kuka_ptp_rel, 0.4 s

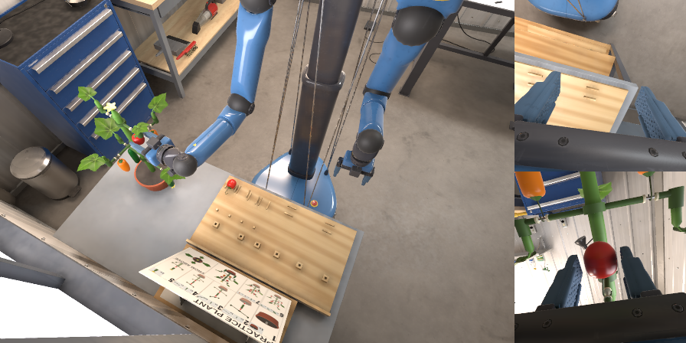R joints 11 14 87 -81 -95 80, 463 -512 351, -24 -96 -17, 97 -24 0, 49. L joints 0 -24 136 0 -112 0, 274 215 225, 0 0 -100, 0 100 0, 94. Torso joints 825. Base. Camera 859 90 1158, -45 -19 -87, -36 93 -2

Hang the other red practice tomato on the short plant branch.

R: PTP_REL {A1 -3.81, A2 -1.47, A3 5.38, A4 3.45, A5 -1.79, A6 -8.19}
L: PTP_REL {A1 -0.21, A2 -0.09, A3 0.11, A4 -0.04, A5 0.01, A6 0.19}
